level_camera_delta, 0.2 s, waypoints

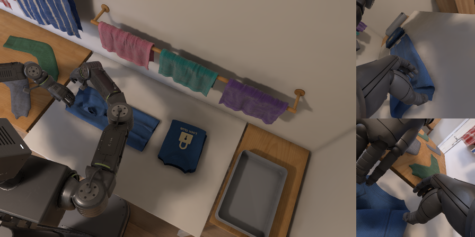R -388 1138 706, -4 100 1, -89 -4 45, 48, tips 12 9 104, 18 70 105, 3 70 105, -11 70 102, -23 71 92. L -445 1138 600, 4 100 -2, -90 5 43, 48, tips 12 -9 105, 18 -70 105, 3 -69 106, -11 -70 102, -23 -72 92. Base. Camera 1999, 7 90 43, 100 -8 0

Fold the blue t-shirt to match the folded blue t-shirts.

R496504502501499500501t500501500i500499500m500500500r500499500l500499500 L501504500501501500501t500500500i500501500m500501500r500500500l500500500 B500500501
